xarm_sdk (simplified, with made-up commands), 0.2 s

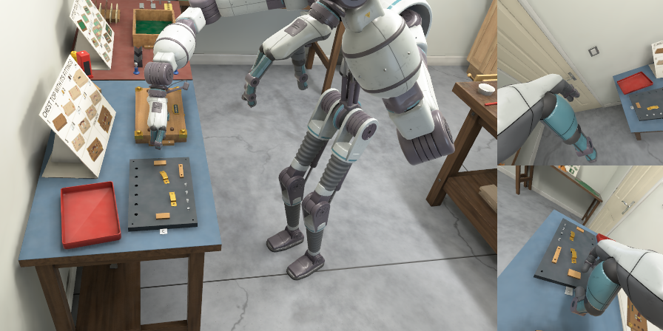R 703 -138 884, 0 0 -100, 54 84 0, 22, tips 24 29 134, 25 88 135, 8 55 93. L 646 427 1414, 0 0 -100, -100 0 0, 119, tips 21 14 152, 30 -130 154, 6 -130 154. Base. Camera 1180 1109 1906, -45 -63 -64, -86 51 10
right.set_servo_cartesian([702.6, -138.1, 884.0, 179.7, -0.1, 147.2])
right.set_gripper_position(158)
right.move_thumb(23.8, 28.7, 133.5)
right.move_index(25.1, 88.0, 135.0)
right.move_middle(8.5, 54.6, 93.0)
left.set_servo_cartesian([645.8, 427.1, 1414.2, 179.9, 0.1, -90.2])
left.set_gripper_position(850)
left.move_thumb(21.4, 13.5, 151.9)
left.move_index(29.9, -129.6, 153.6)
left.move_middle(5.8, -130.1, 154.5)
base.move(0.0, 0.0, 0.0)

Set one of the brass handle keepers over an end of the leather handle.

right.set_servo_cartesian([716.0, -105.7, 884.0, 179.7, -0.1, 156.7])
right.set_gripper_position(159)
right.move_thumb(23.8, 28.5, 133.5)
right.move_index(24.7, 87.8, 134.7)
right.move_middle(8.5, 54.6, 93.1)
left.set_servo_cartesian([646.1, 427.3, 1414.4, 180.0, 0.0, -90.2])
